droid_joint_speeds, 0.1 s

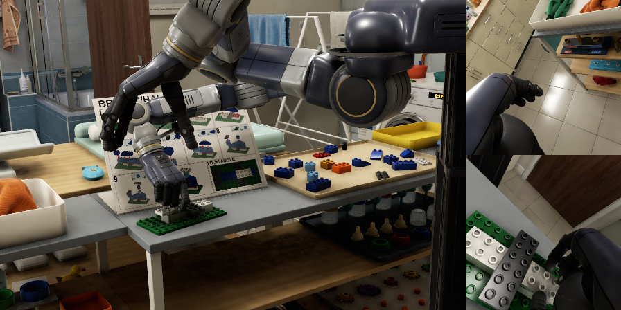R joints 14 76 -87 45 111 -95 -111, 510 -77 28, 2 -2 -100, -79 61 -3, 16, tips 17 25 107, 17 67 108, 7 45 63, -10 43 56, -22 42 51. L joints -24 101 60 115 -74 -112 -83, 400 333 292, 0 0 -100, -100 0 0, 96, tips 15 12 123, 21 -106 124, 4 -106 125, -13 -107 122, -28 -104 102. Torso joints 579. Base. Camera 113 1142 487, 20 -95 -25, -98 -19 -3

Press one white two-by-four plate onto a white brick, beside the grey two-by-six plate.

[-0.06, -0.13, -0.01, -0.14, -0.08, 0.07, -0.12, 0.99, 0.000, 0.000, 0.000, 0.000, 0.000, 0.000, 0.000, 0.000, 0.000, 0.000, 0.000, 0.000, 0.000, 0.000, 0.000, -0.01, 0.00, 0.00, -0.01, 0.00, 0.01, 0.02, 0.00, 0.000, 0.000, 0.000, 0.000, 0.000, 0.000, 0.000, 0.000, 0.000, 0.000, 0.000, 0.000, 0.000, 0.000, 0.000, -0.001, 0.000, 0.000, 0.00]
